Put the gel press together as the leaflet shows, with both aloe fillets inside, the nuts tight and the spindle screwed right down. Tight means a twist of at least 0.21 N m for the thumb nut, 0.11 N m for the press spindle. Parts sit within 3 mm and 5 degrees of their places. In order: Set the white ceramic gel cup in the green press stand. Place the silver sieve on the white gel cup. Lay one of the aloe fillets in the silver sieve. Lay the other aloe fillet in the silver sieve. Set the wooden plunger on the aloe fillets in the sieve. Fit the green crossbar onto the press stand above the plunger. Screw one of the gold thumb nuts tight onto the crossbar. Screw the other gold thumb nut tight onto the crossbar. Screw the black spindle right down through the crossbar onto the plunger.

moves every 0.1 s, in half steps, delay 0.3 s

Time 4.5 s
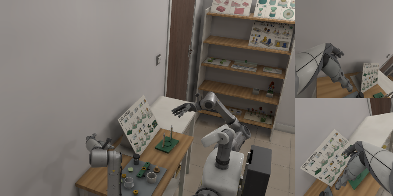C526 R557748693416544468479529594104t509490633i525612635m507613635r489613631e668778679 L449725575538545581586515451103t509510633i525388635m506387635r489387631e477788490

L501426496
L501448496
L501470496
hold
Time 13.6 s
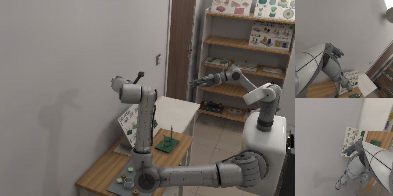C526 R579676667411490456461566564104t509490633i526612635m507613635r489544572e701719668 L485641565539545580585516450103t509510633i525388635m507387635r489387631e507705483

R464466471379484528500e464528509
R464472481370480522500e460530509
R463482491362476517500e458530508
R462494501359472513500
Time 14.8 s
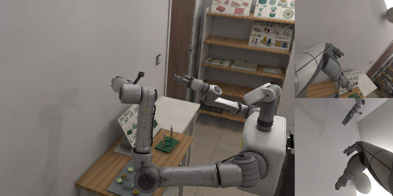C526 R550675665418489556459444428104t509490633i526612635m506613635r489544572e678733673 L485641565539545580585516450103t509510633i525388635m507387635r489387631e507705483

R454610480372498490500e453510506
R461614474380506489500e455506506
R472614470393514487500e457504506
R482610469403518487500e459502504
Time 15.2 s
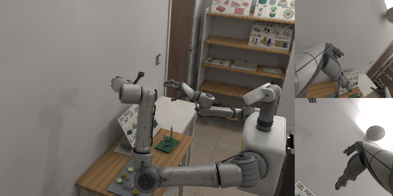C526 R538698663414540531460409506104t509490633i526612635m506613635r489544572e669737673 L485641565539545580585516450103t509510633i525388635m507387635r489387631e506705483

R490604468415522484500e461500505
R498596469428524484500e463500503
R506588471440526484500e465498503
R510576473452526483500e471498506
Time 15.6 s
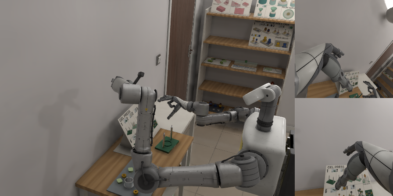C526 R533723656419559499457443570104t509490633i526612635m506613635r489544572e661739674 L485641565539545580585516450103t509510633i525388635m507387635r489387631e506705483

R511564477462522485500e471496502
R513554482469520488500e477498503
R514540486477516489500e480498501
R512528489483512492500e484498502
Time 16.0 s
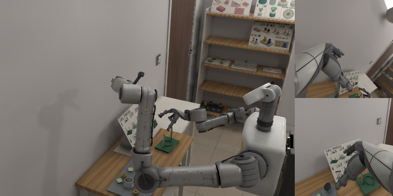C526 R534742650425564487469482593104t509490633i526612635m506613635r489544572e655739674 L485641564539545580585516450103t509510633i525388635m507387635r489387631e506705483

R507516493491508495500e488498500
hold
hold
hold
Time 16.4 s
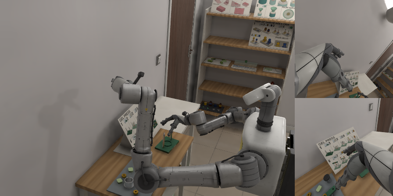C526 R536750648427567485479499598104t509490633i526612635m506613635r489544572e652739674 L485641564539545580585516450103t509510633i525388635m507387635r489387631e506705483

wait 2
R503496496
hold
R503496496
hold
R502498498
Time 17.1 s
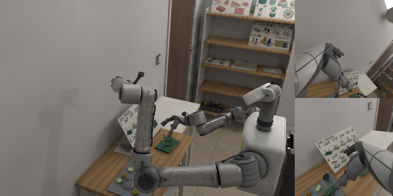C526 R536751648428568485480500598104t509490633i526612635m506613635r489544572e651739674 L485641564539545580585516450103t509510633i525388635m507387635r489387631e506705483

hold
R502492498 L503492496
R502478498e496480501 L503478496e500480502
R502460498e494464501 L503460496e500464502
R503450496e494456501 L503450496e499454504
R503452496e494460499 L503454496e500456502
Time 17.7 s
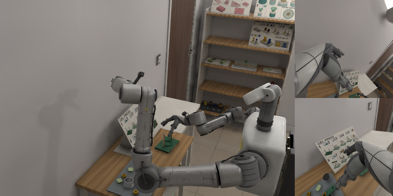C526 R537750647428567485480500598104t509490633i526612635m506613635r489544572e651739674 L485640564539545580585516450103t509510633i525388635m507387635r489387631e506705483

R502456498e496460499 L502456498e500458502
R500460498e496462499 L502460498e500462502
R500462498e496462499 L502460498e500464502
R502468498e498466498 L503470496e502470500
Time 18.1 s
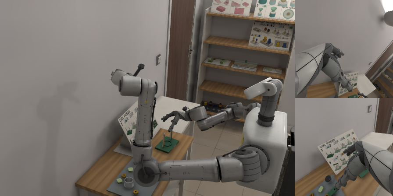C526 R537741647428567485480500598104t509490633i526612635m506613635r489544572e651730675 L485631564539545580585516450103t509510633i525388635m507387635r489387631e506696483

Re501478496 L503484496e502484500
hold
hold
hold
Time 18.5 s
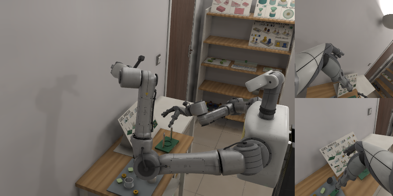C526 R537733647428568485480500598104t509490633i526612635m506613635r489544572e651722674 L485624565539545580585516450103t509510633i525388635m507387635r489387631e506688483

R500496498
Rt501504501i500498501m500498500
R501504492t501507501i500494501m500495500
R500516484500498500500t502510500i500491500m500492500
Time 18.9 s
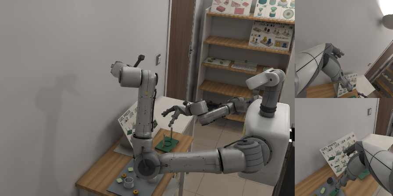C526 R537733647428568485480500598104t509490633i526612635m506613635r489544572e651721674 L485623564539545580585515450103t509510633i525388635m507387635r489387631e507688483

R496534473500494500500t502510500i500492499m500490500
R493548463500492500500t502510500i500495498m500489500
R490564452498488500500t501504500i500495499m500495500e495542475
R490578442498486502500t501504500m500495500e496546469
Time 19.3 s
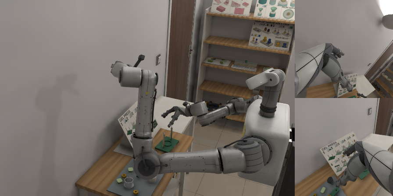C526 R536735646428568485479500598093t510497634i526605637m506608635r489544572e651723673 L485623564539545580585516450103t509510633i525388635m507387635r489387631e506688483

R488584438500486502500t500503500m500498500e497550465
R489584436500486502500t501514500i500493501m500492500r500500497e495552463
R489586436500486502500t500501500i500498500m500498500r500500499e495550461
R489586436500486502500t500497500e493548461
